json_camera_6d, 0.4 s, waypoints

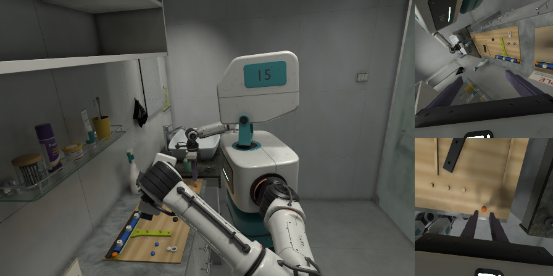R -70 225 1465, 7 94 33, 11 -33 94, 33. L -146 130 698, -24 20 95, -26 93 -26, 128. Base. Camera 765, -7 -94 -33
{"right": {"position": [-0.070, 0.225, 1.465], "rotation": [-0.991, 0.025, 0.130, 0.114, -0.333, 0.936], "gripper": 0.033}, "left": {"position": [-0.146, 0.130, 0.698], "rotation": [0.933, 0.314, 0.174, -0.265, 0.929, -0.259], "gripper": 0.128}, "base": [0.000, 0.000, 0.000]}

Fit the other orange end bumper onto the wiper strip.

{"right": {"position": [-0.067, 0.269, 1.480], "rotation": [-0.991, 0.025, 0.130, 0.114, -0.333, 0.936], "gripper": 0.033}, "left": {"position": [-0.146, 0.130, 0.698], "rotation": [0.933, 0.314, 0.174, -0.265, 0.929, -0.259], "gripper": 0.128}, "base": [0.000, 0.000, 0.000]}
